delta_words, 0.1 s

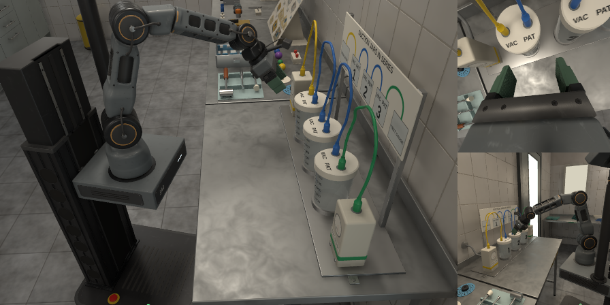R 140 548 1085, 62 78 -9, -14 -1 -99, 72. Base. Camera 795, -3 61 79, 100 5 0

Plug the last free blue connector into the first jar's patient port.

R left 27 up 14 tipaway 0 open 22
